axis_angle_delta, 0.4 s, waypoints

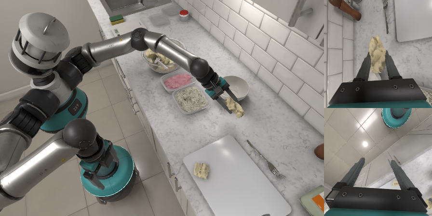R 372 -208 193, 0 0 -100, 0 100 0, 80. L 692 219 118, 67 0 -75, -56 -65 -51, 35. Camera 658 -362 812, -27 55 -79, 93 35 -8

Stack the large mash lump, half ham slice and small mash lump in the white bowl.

right position: 0.0 0.0 0.0
left position: -2.2 16.4 -0.2; rotation: 0.56 -0.21 0.80 14.0; gripper: 3.3
